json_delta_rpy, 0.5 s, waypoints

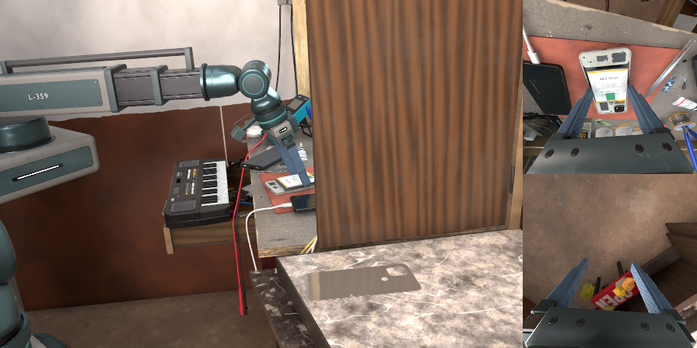R 793 -170 12, 0 0 -100, 0 100 0, 80. L 531 556 27, 17 30 -94, -87 49 0, 63. Camera 1184 -248 413, -65 68 -34, 74 67 -8

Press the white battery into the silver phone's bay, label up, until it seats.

{"right": {"position": {"x": -0.3, "y": -0.2, "z": -1.4}, "rotation": {"roll": 0.0, "pitch": -0.1, "yaw": 0.0}}, "left": {"position": {"x": -0.5, "y": -0.8, "z": -1.1}, "grip": 0.98}}
